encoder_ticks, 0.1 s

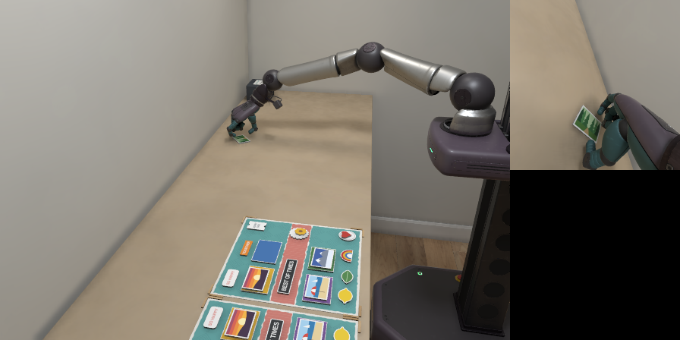R joints 36 82 54 40 -33 40 -61, 789 -180 796, 15 -19 -97, 78 63 0, 33, tips 15 14 109, 15 80 110, 7 44 74, -10 40 66, -21 39 60. Torso joints 635. Base. Camera 368 1349 1439, 21 -87 -45, -97 -23 -2
2459,2984,2663,2506,1676,2502,1359,33,15,14,109,15,80,110,7,44,74,-10,40,66,-21,39,60,635,0,0,2048

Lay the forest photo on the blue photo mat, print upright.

2450,2989,2657,2509,1675,2491,1367,33,15,14,109,15,80,110,7,44,75,-10,41,66,-21,39,60,635,0,0,2048
